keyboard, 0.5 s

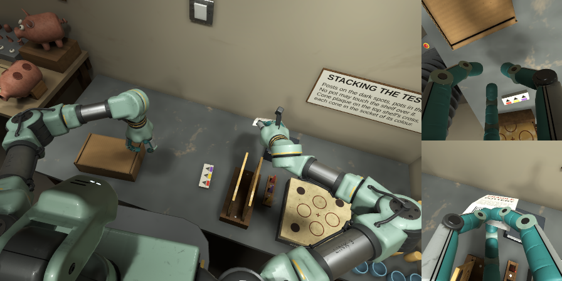R 240 763 566, -1 55 84, 87 42 -27, 0, tips 0 -8 146, 6 2 146, -7 4 147. L -193 866 529, 0 100 0, 5 0 100, 29, tips 0 23 147, 20 -11 147, -19 -11 146. Base. Camera 1034, 5 84 55, 100 -6 0

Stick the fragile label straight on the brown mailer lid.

B 12 143 0.1
